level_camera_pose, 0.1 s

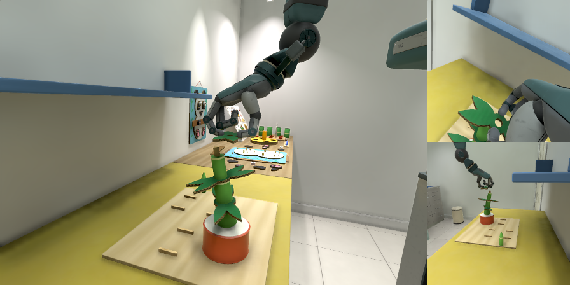R 34 78 442, -8 95 -29, -96 0 28, 15, tips 18 26 107, 17 66 108, 6 45 63. Camera 324, 1 19 98, 100 -4 0
R509520360492595471404500528015t500500500i500500500m500500500

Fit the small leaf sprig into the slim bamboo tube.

R509522360492595471404500528011t499501499i501496499m500499501
